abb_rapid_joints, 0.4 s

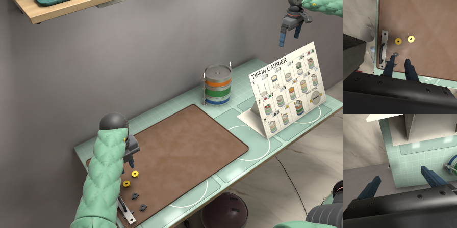R joints 111 69 -99 100 -81 99 -149, 732 -519 241, 0 0 -100, 1 100 0, 110. L joints 122 71 -121 110 -81 85 32, 688 475 142, 1 -1 -100, -8 -100 0, 28. Torso joints 540. Base. Camera 65 690 946, 61 -42 -67, -62 -78 -8
T_ROB_R: MoveAbsJ [111.3,69.4,-98.9,99.7,-80.9,99.4,-149.1], vmax, fine, tool0;
T_ROB_R: g_MoveTo 110.0;
T_ROB_L: MoveAbsJ [122.1,70.9,-121.2,110.5,-81.0,85.2,31.7], vmax, fine, tool0;
T_ROB_L: g_MoveTo 27.6;
Set_torso [540.4];
Set_base [0.0,0.0,0.0];

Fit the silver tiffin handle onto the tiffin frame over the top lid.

T_ROB_R: MoveAbsJ [111.3,69.4,-99.0,99.6,-80.9,99.4,-149.1], vmax, fine, tool0;
T_ROB_L: MoveAbsJ [120.4,77.0,-121.0,109.3,-84.6,86.0,26.8], vmax, fine, tool0;
